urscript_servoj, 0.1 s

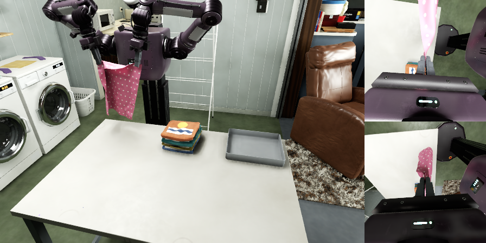R joints 155 47 -109 124 -76 55 82, 338 -123 1187, 0 21 -98, -100 0 0, 3. L joints 145 41 -97 121 -78 52 89, 339 77 1187, 0 -21 -98, -100 0 0, 2. Torso joints 705. Base. Camera 1370 522 1513, -84 -19 -51, -21 98 -1
servoj([2.7133, 0.8120, -1.9060, 2.1565, -1.3276, 0.9643, 1.4386]) # right
rq_move(249) # right
servoj([2.5296, 0.7128, -1.6954, 2.1075, -1.3567, 0.9010, 1.5532]) # left
rq_move(250) # left
set_torso([0.705])
set_base([0.000, 0.000, 0.0000])

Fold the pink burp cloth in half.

servoj([2.7124, 0.8115, -1.9063, 2.1562, -1.3269, 0.9635, 1.4390]) # right
rq_move(246) # right
rq_move(247) # left
set_base([0.000, 0.000, -0.0003])
